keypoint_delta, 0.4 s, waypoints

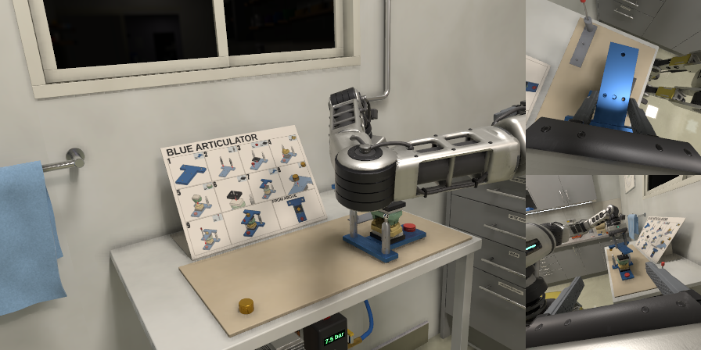R 633 205 1031, -91 15 -38, -39 -6 92, 110. L 234 300 914, 33 91 25, 60 0 -80, 52. Base. Camera 474, -2 28 96, 100 8 0

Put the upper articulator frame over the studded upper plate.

R500500500 L526513514495500491522500484 B500500500
